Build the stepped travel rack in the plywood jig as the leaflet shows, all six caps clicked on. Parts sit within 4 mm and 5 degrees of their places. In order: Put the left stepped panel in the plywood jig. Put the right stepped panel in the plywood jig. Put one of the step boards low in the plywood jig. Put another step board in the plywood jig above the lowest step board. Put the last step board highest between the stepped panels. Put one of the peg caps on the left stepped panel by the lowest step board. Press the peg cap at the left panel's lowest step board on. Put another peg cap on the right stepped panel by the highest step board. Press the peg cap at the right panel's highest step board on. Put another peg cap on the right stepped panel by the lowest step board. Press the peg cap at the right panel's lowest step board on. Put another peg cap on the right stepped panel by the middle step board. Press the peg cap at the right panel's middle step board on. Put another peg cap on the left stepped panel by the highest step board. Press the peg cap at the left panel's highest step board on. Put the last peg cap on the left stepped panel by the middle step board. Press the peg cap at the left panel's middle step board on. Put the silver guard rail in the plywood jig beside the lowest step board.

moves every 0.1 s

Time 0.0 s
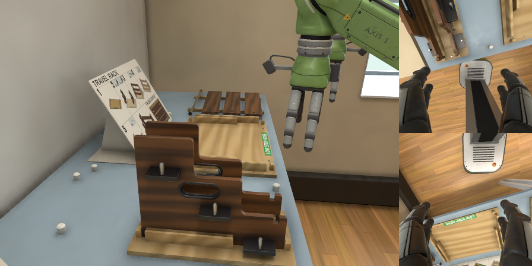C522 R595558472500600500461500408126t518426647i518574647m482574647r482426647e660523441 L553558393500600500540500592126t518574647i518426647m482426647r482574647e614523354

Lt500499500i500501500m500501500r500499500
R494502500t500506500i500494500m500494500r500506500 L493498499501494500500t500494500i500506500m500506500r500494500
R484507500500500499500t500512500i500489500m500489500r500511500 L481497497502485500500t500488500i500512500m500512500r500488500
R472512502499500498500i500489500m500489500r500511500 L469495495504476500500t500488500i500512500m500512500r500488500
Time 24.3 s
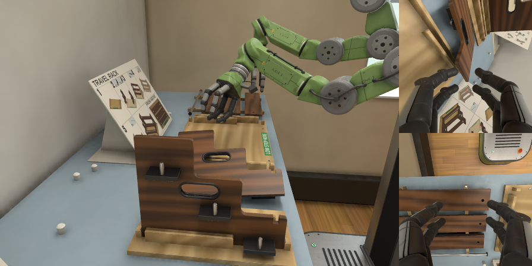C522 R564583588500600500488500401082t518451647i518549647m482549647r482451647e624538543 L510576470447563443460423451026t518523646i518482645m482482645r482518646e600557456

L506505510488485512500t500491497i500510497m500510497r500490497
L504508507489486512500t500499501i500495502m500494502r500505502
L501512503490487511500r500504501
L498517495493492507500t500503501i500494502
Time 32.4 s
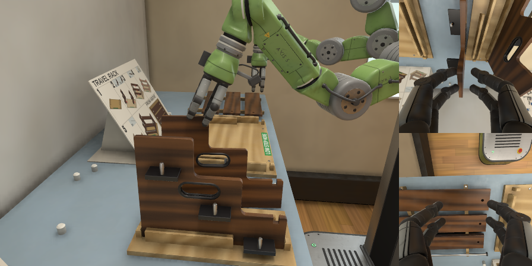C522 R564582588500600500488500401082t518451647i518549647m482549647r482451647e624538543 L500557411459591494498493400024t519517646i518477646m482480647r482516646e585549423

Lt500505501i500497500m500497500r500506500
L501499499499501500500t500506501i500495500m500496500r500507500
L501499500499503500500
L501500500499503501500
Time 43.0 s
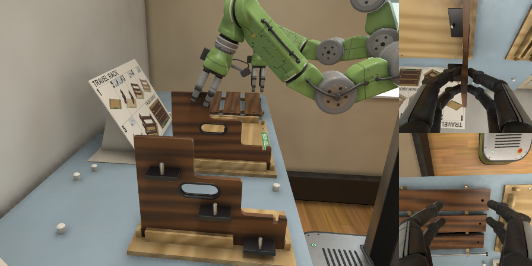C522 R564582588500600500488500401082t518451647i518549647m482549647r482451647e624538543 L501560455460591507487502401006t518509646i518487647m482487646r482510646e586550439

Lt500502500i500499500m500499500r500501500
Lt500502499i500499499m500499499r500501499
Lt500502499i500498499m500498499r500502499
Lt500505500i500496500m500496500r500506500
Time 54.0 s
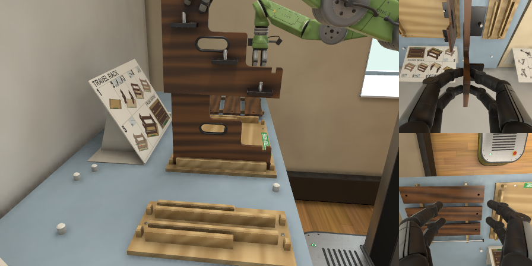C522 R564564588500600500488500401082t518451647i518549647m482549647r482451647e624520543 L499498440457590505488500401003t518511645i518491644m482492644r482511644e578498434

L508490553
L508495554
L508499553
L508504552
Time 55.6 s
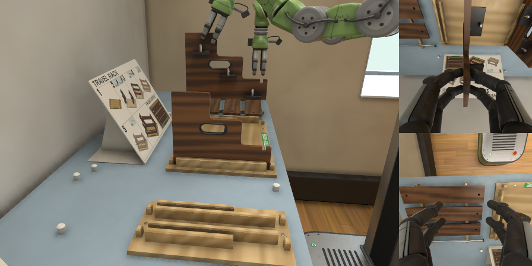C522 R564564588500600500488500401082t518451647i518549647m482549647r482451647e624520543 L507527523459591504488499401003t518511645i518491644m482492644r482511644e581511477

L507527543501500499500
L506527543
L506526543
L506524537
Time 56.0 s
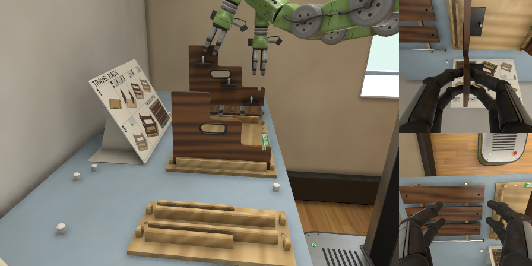C522 R564564588500600500488500401082t518451647i518549647m482549647r482451647e624520543 L509539542460592504488499401004t518511645i518491644m482492644r482511644e583509486

L505521530
L503520519
L502519508
L501511501m500537475r500461473
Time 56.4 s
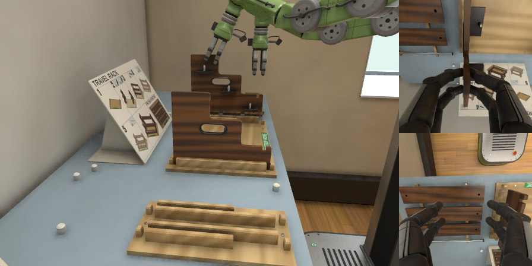C522 R564564588500600500488500401082t518451647i518549647m482549647r482451647e624520543 L511549552460592504488499401003t518511645i518491644m482492644r482511644e584506490

L501503498
L501498498
L502498498500500499500
hold
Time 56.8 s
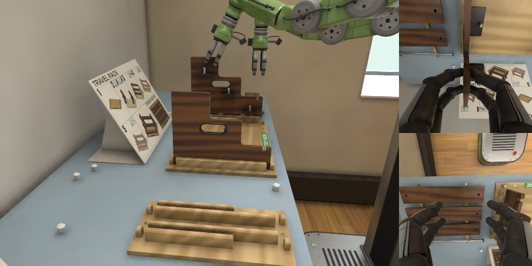C522 R564564588500600500488500401082t518451647i518549647m482549647r482451647e624519543 L511550552460592505488500401003t518511645i518491644m482492644r482511644e584506490

L501498498
hold
L501501498499500499500
L501505499498500498500
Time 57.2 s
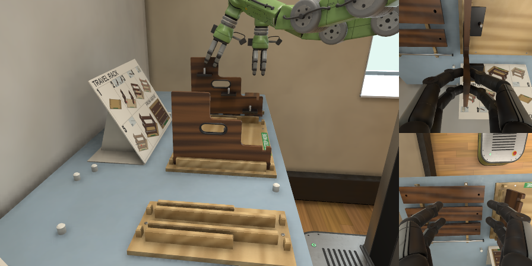C522 R564564588500600500488500401082t518451647i518549647m482549647r482451647e624519543 L510551552461592504488499401003t518511645i518491644m482492644r482511644e584506490

L501508499
L502508499
L502508498
L502506498
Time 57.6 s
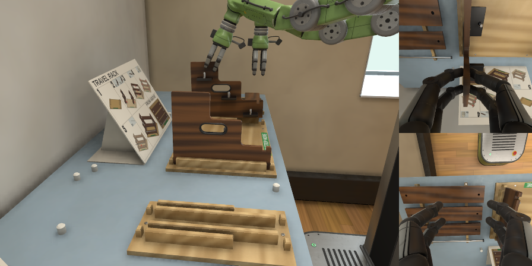C522 R564564588500600500488500401082t518451647i518549647m482549647r482451647e624520543 L510555552462592503488498401003t518511645i518491644m482492644r482511644e583505491

L502503498
hold
hold
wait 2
L501498497
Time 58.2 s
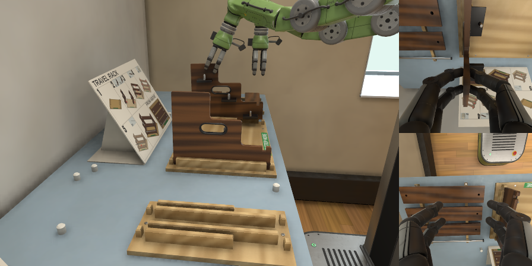C522 R564564588500600500488500401082t518451647i518549647m482549647r482451647e624519543 L510556552462592503488498401003t518511645i518491644m482492644r482511644e583505491

L501498496
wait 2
L502498498
hold
L501498498
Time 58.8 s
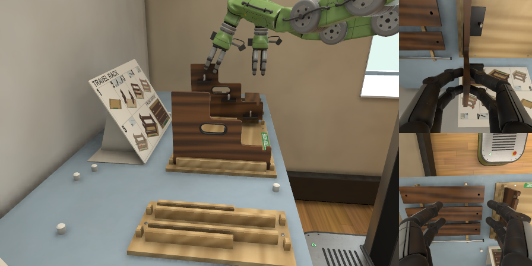C522 R564564588500600500488500401082t518451647i518549647m482549647r482451647e624519543 L510556552462592503488498401003t518511645i518491644m482492644r482511644e583506490

L498498499
L497499499
L499500498
L502502498500500500500
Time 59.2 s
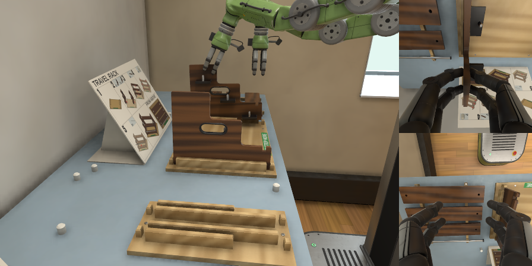C522 R564564588500600500488500401082t518451647i518549647m482549647r482451647e624519543 L509557552462592503488498401003t518511645i518491644m482492644r482511644e583505491

L504503498500500501500
L506505498500500502500
L508506497501500502500
L507504497501500502500
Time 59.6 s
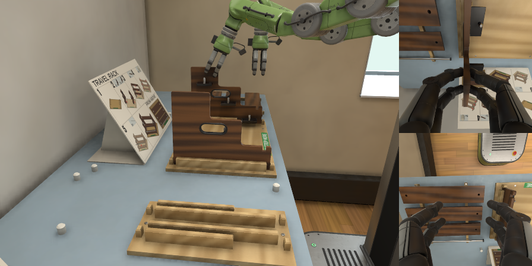C522 R564564588500600500488500401082t518451647i518549647m482549647r482451647e624519543 L511560552459591503488499401003t518511645i518491644m482492644r482511644e585509490

hold
hold
hold
L502500499t500484492i500523488m500523488r500476488
Lt500498499i500503499m500503499r500497499
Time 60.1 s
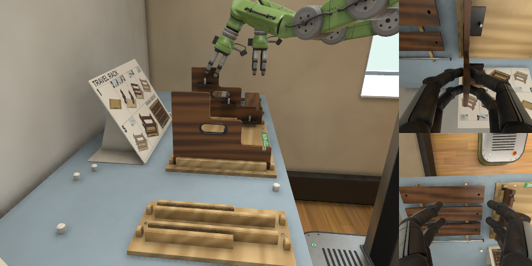C522 R564564588500600500488500401082t518451647i518549647m482549647r482451647e624519543 L511560552459591503488498401004t518511645i518491644m482492644r482511644e586511489

Lt500501500i500499500m500499500r500501500
Lt500501500i500499500m500499500r500501500
L501501498500500500500t500501500i500499500m500499500r500501500
hold
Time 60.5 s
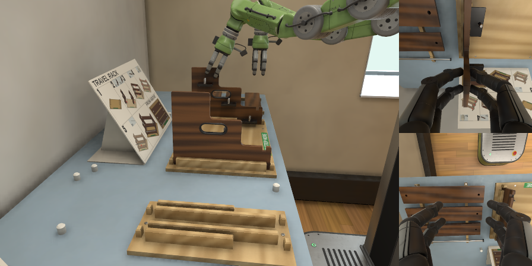C522 R564564588500600500488500401082t518451647i518549647m482549647r482451647e624520543 L511560552459591503488498401009t518513645i518489645m482489645r482514645e586511489

Li500500499
Lt500500499m500500499r500500499
hold
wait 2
L501483499t500506501i500493501m500492501r500505501
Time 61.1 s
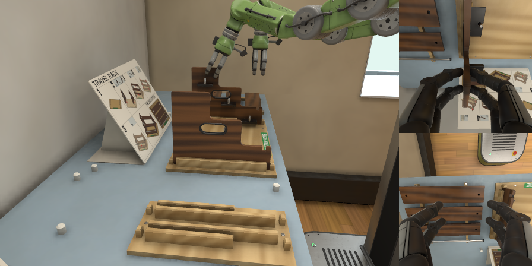C522 R564564588500600500488500401082t518451647i518549647m482549647r482451647e624520543 L511561552459591503488498401010t518514644i518488644m482489644r482514644e586511489

L501469496t500511502i500488502m500488502r500510502
L502467484500500499500i500488502m500487502r500510502
L503475469i500491501
L502485455499500497500i500495501m500495501r500504501
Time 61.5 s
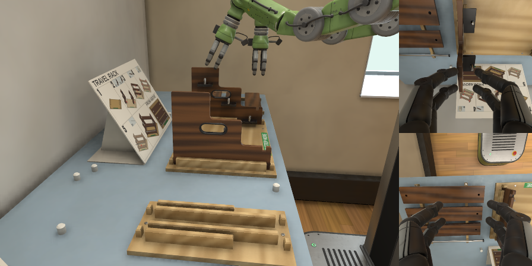C522 R564564588500600500488500401082t518451647i518549647m482549647r482451647e624519543 L512549546459591504488499401031t518524646i518477646m482477646r482524646e586513486

L502494446499499496500t500501500r500502500
L503499442499499496500t500501500
L503499441499500496500i500499500r500501500
L503499442499500495500
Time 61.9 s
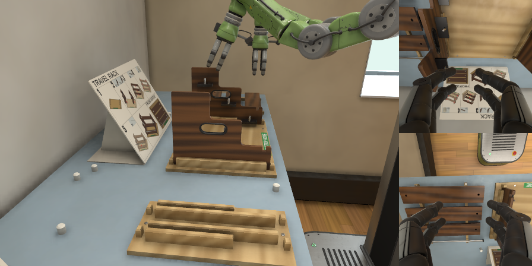C522 R564564588500600500488500401082t518451647i518549647m482549647r482451647e624519543 L513547523464593504488499401035t518526646i518475647m482475647r482525646e587524473

L503499442499499495500
L503499442499499496500
L503499442499500496500
L503499441498500495500
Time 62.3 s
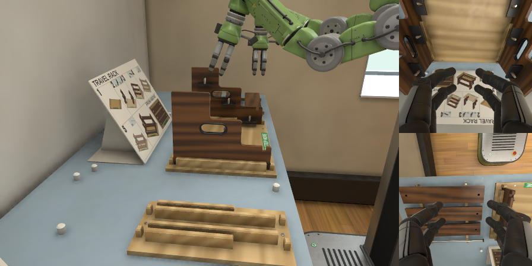C522 R564564588500600500488500401082t518451647i518549647m482549647r482451647e624519543 L515547500469595504488500401036t518526646i518474647m482475647r482526647e588529460

L503499441498500495500
L502499441499499496500
L503500442499499496500
L503500441499500496500
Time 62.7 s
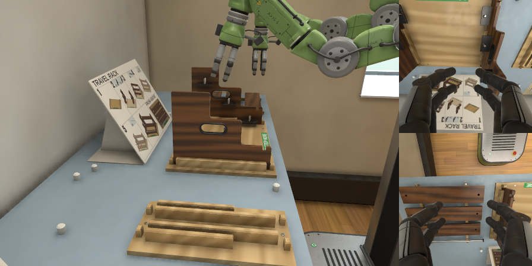C522 R564564588500600500488500401082t518451647i518549647m482549647r482451647e624519543 L516547476474597503488500401036t518526646i518474647m482475647r482526647e591530448

L504499441499500495500
L505499441499500495500
L507500442499500496500
L509501442498500497500
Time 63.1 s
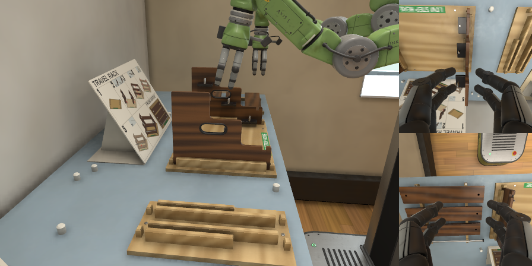C522 R564564588500600500488500401082t518451647i518549647m482549647r482451647e624520543 L518546452480598503488501401036t518526646i518474647m482475647r482526647e594527438

L512501443498500496500
L514502444499499496500
L516502445499499497500
L519503446498500497500
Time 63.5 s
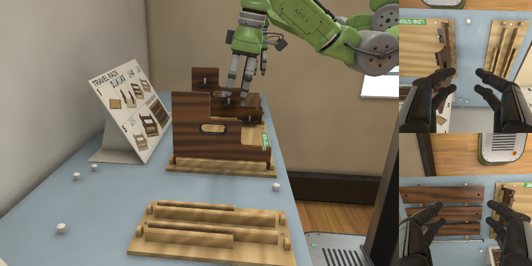C522 R564564588500600500488500401082t518451647i518549647m482549647r482451647e624520543 L524547428484599502488500401036t518526646i518474647m482475647r482526647e600525429

L521503447498500497500
L523503447498500497500
L525504448498500497500
L526504449498500497500
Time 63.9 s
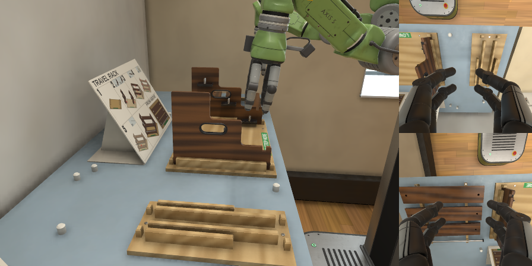C522 R564564588500600500488500401082t518451647i518549647m482549647r482451647e624520543 L533549406488599501488499401036t518526646i518474647m482475647r482526647e607523424

L528505450498500497500
L528505451498500497500
L528505451498500497500
Re500501500 L529504451498500498500e510492491
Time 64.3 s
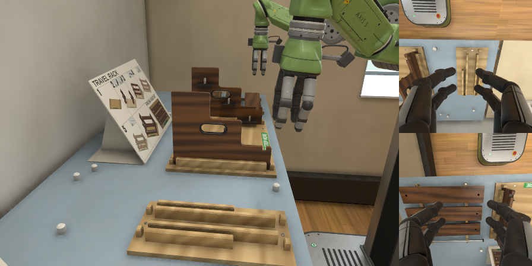C522 R564564588500600500488500401082t518451647i518549647m482549647r482451647e624520543 L545551386491600499487498401036t518526646i518474647m482475647r482526647e612521419

Re500502500 L530504452498499498500e509493491
L531503452498499498500e504500488
L532504453498500498500
L532502453499500498500
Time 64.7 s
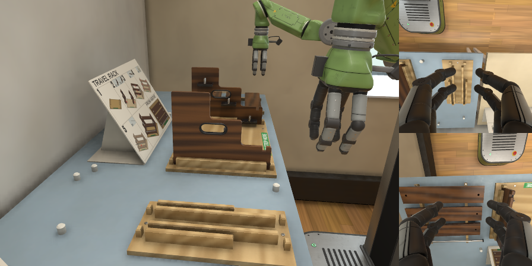C522 R564564588500600500488500401082t518451647i518549647m482549647r482451647e624520543 L558553366494600498488497401036t518526646i518474647m482475647r482526647e615520414

L534501453499500498500
L535501455499500498500
L535502456
L536501456499500499500
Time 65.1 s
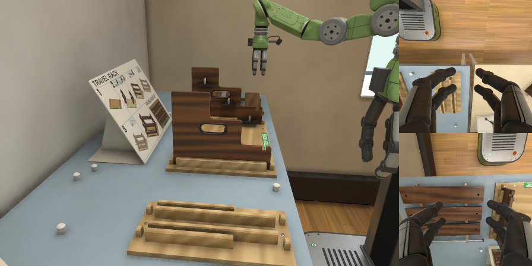C522 R564564588500600500488500401082t518451647i518549647m482549647r482451647e624520543 L572553347496600498488497401036t518526646i518474647m482475647r482526647e616518407

L537500456499500499500
L538500457500500498500
L538500458
Re500501500 L538500458e506489474
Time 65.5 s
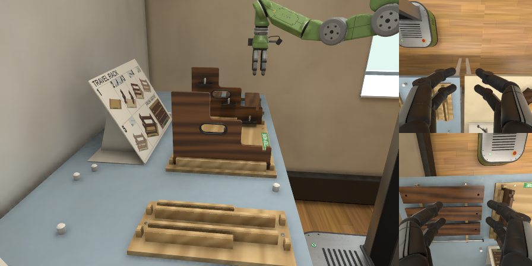C522 R564564588500600500488500401082t518451647i518549647m482549647r482451647e624520543 L588554329498600499487499401036t518526646i518474647m482475647r482526647e618515397

L538500458500500499500e507490471
Re500497499 L538499458e507490469
L539500458
L538499458499500499500
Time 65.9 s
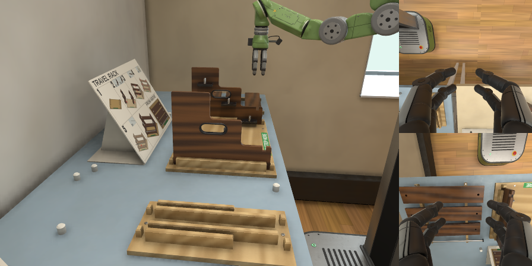C522 R564564588500600500488500401082t518451647i518549647m482549647r482451647e624520543 L604554311498600500487500401036t518526646i518474647m482474647r482526647e622510384

L537500460
L530498466499499499500
L523499475499499499500
L513498487499500499500
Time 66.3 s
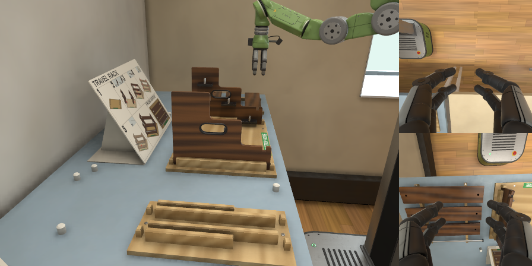C522 R564564587500600500488500401082t518451647i518549647m482549647r482451647e624520543 L617554296500600501488501401036t518526646i518474647m482474647r482526647e626506371

hold
hold
L499499501
B500500499
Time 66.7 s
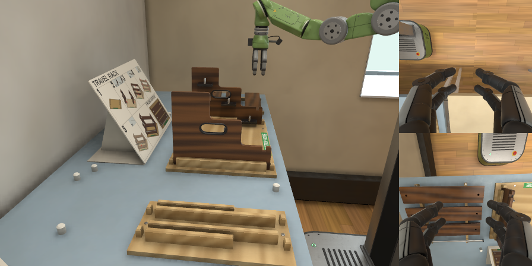C522 R564564588500600500488500401082t518451647i518549647m482549647r482451647e624520543 L618554296500600500488500401036t518526646i518474647m482474647r482526647e626505371

B504499493
B512498480
B520496464
B527493451
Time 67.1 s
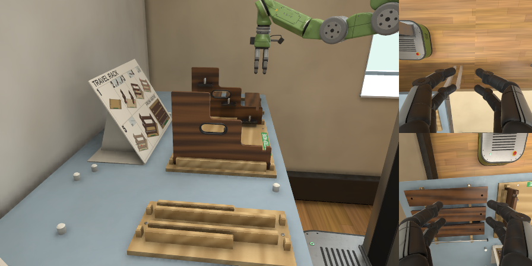C522 R567563593499600501483500401082t518451647i518549647m482549647r482451647e624520546 L605554298499600501482500402036t518526646i518474647m482474647r482526647e616505374

B534491440
B539490432
B541489426
B541489425
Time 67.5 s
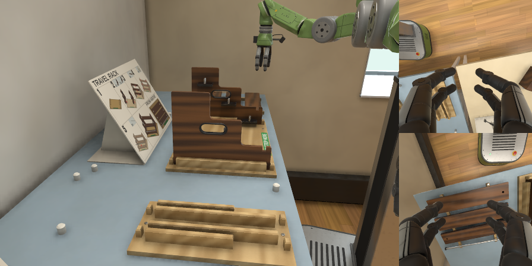C522 R575564616500600500464500407082t518451647i518549647m482549647r482451647e623520558 L556554319500600500464500407036t518526646i518474647m482474647r482526647e583505390

B541489426
B538490431
B534491438
B529493448
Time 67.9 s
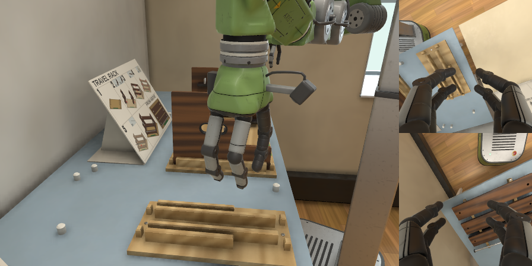C522 R589564636500600500446500416082t518451647i518549647m482549647r482451647e625520570 L511554350501600500446500416036t518526646i518474647m482474647r482526647e551505414

B522495461
B513497476
B505498490
hold
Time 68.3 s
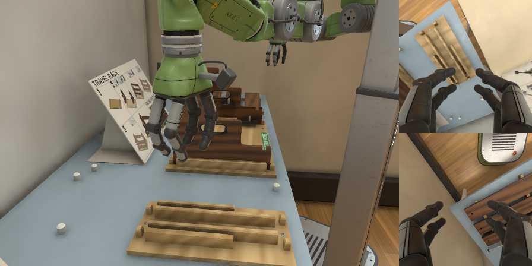C522 R596564644500600500440500420082t518451647i518549647m482549647r482451647e626520574 L495554365501600500439500421036t518526646i518474647m482474647r482526647e540505425

hold
hold
hold
hold
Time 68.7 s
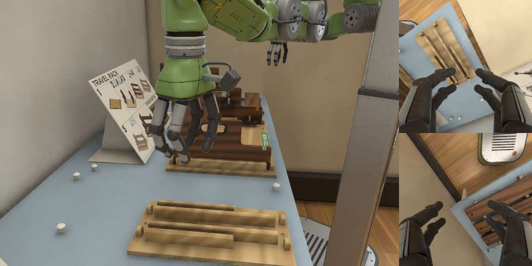C522 R597564643500600500440500420082t518451647i518549647m482549647r482451647e626520575 L496554363500600500439500421036t518526646i518474647m482474647r482526647e540505425

hold
hold
hold
R501500499500499500500
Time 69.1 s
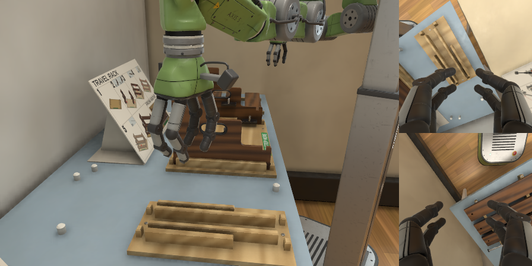C522 R596564643500600500440500420082t518451647i518549647m482549647r482451647e626520575 L495554364500600500439500421036t518526646i518474647m482474647r482526647e540505425

R496503496500491500500e499505498
R491507492500483500500
R487511488500475500500
R484512486500469500500
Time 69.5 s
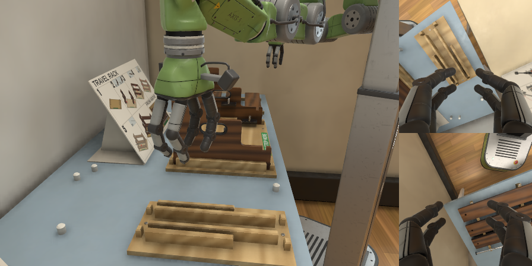C522 R593567640500600500459500409082t518451647i518549647m482549647r482451647e625521573 L495554364500600500439500421036t518526646i518474647m482474647r482526647e540506425

R483514485499467500500
R483514484499467501500
R483514484500467501500
R483514485500467501500
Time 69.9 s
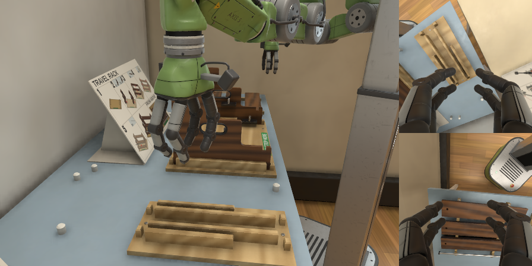C522 R585572633500600500506500400082t518451647i518549647m482549647r482451647e625523569 L495554364500600500439500421036t518526646i518474647m482474647r482526647e540506425

R483515485499467500500
R484515485499467500500
R484515484500467501500
R484515484500468501500
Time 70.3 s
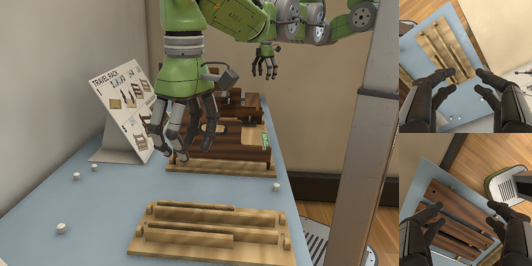C522 R578579627501600499553499415082t518451647i518549647m482549647r482451647e624524567 L495554364500600500439500421036t518526646i518474647m482474647r482526647e540506425

R484515484500468500500
R485515484500467500500
R485515483500467501500
R485515484500467502500
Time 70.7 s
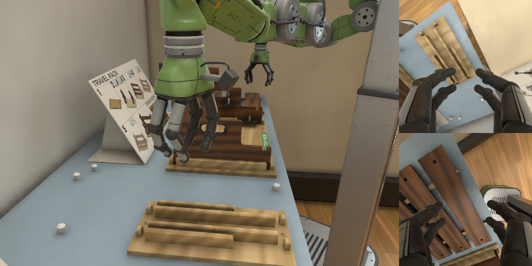C522 R571585620501600500586499449082t518451647i518549647m482549647r482451647e623525565 L495554364500600500439500421036t518526646i518474647m482474647r482526647e540506425

R486518485500470501500
R488523486500474501500
R493526491500483501500
R498525496500492501500
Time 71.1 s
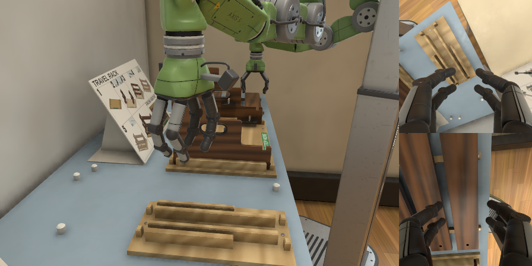C522 R565595614501600500599499484082t518451647i518549647m482549647r482451647e623528564 L495554364500600500439500421036t518526646i518474647m482474647r482526647e540506425

R500515499
R501505500
R501500501500500501500
hold
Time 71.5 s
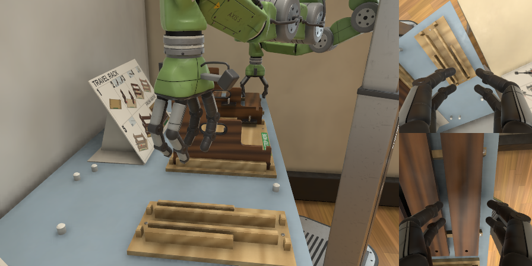C522 R565599614500600500599500487082t518451647i518549647m482549647r482451647e623530563 L495554364500600500439500421036t518526646i518474647m482474647r482526647e540506425

hold
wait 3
R502500501
hold
hold
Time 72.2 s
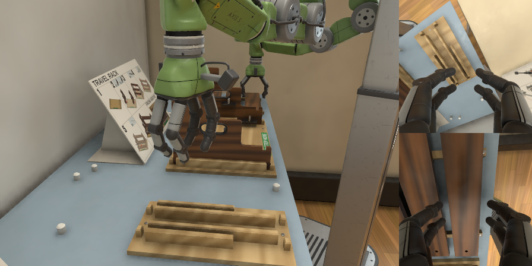C522 R565599614500600500599500487082t518451647i518549647m482549647r482451647e623530563 L495554364500600500439500421036t518526646i518474647m482474647r482526647e540506425

hold
R500510500
R500520500
R500525499
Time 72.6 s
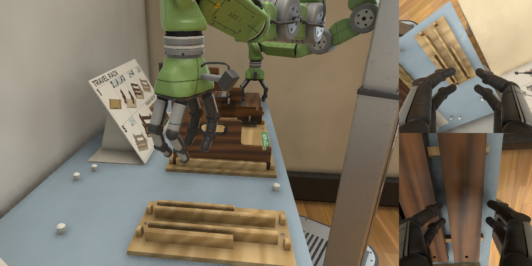C522 R565604614500600499599500487082t518451647i518549647m482549647r482451647e622531564 L495554364500600500439500421036t518526646i518474647m482474647r482526647e540506425

R500522500e498503501
R501514500e499500500
Re500499499
hold
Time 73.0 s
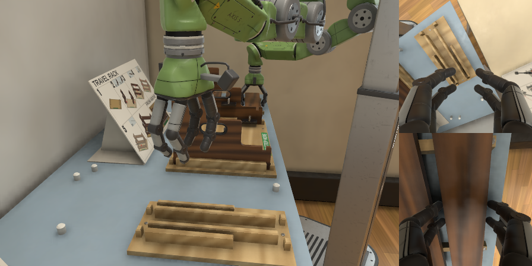C522 R565609614500600500599500487082t518451647i518549647m482549647r482451647e622532564 L495554364500600500439500421036t518526646i518474647m482474647r482526647e540506425

hold
Rt500503500i500498500m500498500r500502500
Rt500506500i500496500m500496500r500504500
hold
R501500500i500496500m500496500r500504500
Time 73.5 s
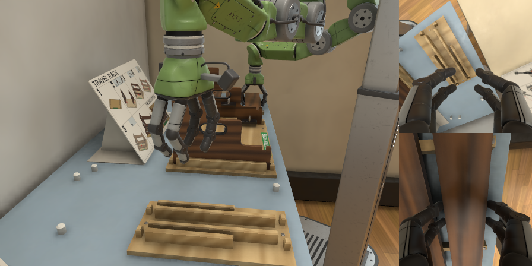C522 R565609614500600500599500487076t518454647i518546647m482546647r482454647e622532564 L495554364500600500439500421036t518526646i518474647m482474647r482526647e540506425

Rt500497500i500500499m500501500r500504500
Rt500504500i500491500m500491500r500508500
Rt500519497i500471495m500471495r500528495
Rt500533493i500453487m500453486r500546486
Rt500536491i500449483m500449483r500552482
hold
Rt500533493i500452485m500452485r500549485
Rt500530493i500455486m500455486r500545486
Rt500529494i500457488m500457488r500543488
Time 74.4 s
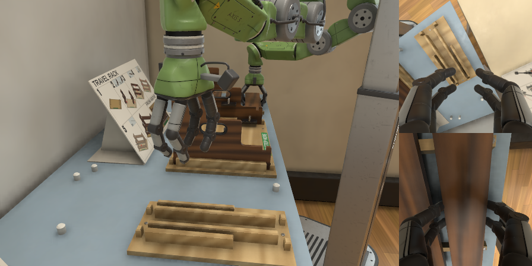C522 R565609614500600500599500487071t518456646i518544646m482544646r482456646e622532564 L495554364500600500439500421036t518526646i518474647m482474647r482526647e540506425

R501497500t500527495i500459489m500459489r500541489
R501485500i500460490
R502470498t500526495m500460490
R506460490501499500500r500540490
